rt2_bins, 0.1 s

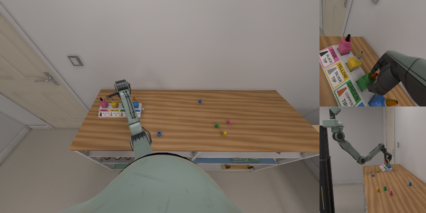R 682 351 116, 0 1 -100, 86 50 0, 19, tips 12 29 148, 21 81 150, 8 52 77, -13 50 69. Base. Head 5 50. Camera 106 6 758, 64 5 -77, 8 -100 0

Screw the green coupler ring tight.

0 128 128 128 128 128 128 189 130 124 128 128 131 128 128 128 131 128 128 131 128 128 128 128 128
